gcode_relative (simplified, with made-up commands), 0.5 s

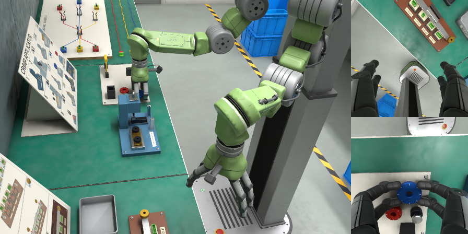R 454 -228 808, 0 0 -100, 5 100 0, 27, tips 18 -22 129, 18 21 129, -18 22 128, -18 -23 129. L 386 461 997, -1 0 -100, 65 -76 0, 126, tips 18 74 147, 18 -74 147, -18 -74 147, -18 74 147. Base. Camera 682 970 1681, -24 -74 -62, -96 26 7

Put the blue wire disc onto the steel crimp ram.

T1 G91 G1 X17.9 Y53.9 Z75.8 A0.0 B0.0 C0.0 S12.6
T1 M100 (index) 0.0 1.0 1.0
T1 M100 (middle) 0.0 1.1 1.2
T2 G91 G1 X0.3 Y-0.3 Z0.0
